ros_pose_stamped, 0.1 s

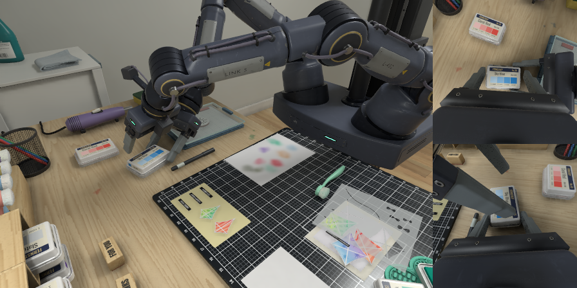R 644 -126 16, 75 21 -63, 27 -96 0, 70. L 681 -119 74, 15 -53 -84, -96 -28 0, 85. Camera 851 445 417, -47 -70 -54, -82 57 -3
right_pose: {position: {x: 0.6444, y: -0.1264, z: 0.0161}, orientation: {x: -0.894, y: -0.121, z: -0.428, w: 0.060}}
right_gripper: {position: 0.0697}
left_pose: {position: {x: 0.6813, y: -0.1194, z: 0.0737}, orientation: {x: 0.766, y: -0.576, z: 0.228, w: 0.172}}
left_gripper: {position: 0.0850}

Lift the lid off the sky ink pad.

right_pose: {position: {x: 0.6444, y: -0.1269, z: 0.0144}, orientation: {x: -0.894, y: -0.122, z: -0.427, w: 0.058}}
right_gripper: {position: 0.0600}
left_pose: {position: {x: 0.6815, y: -0.1195, z: 0.0604}, orientation: {x: 0.769, y: -0.572, z: 0.229, w: 0.171}}
left_gripper: {position: 0.1099}
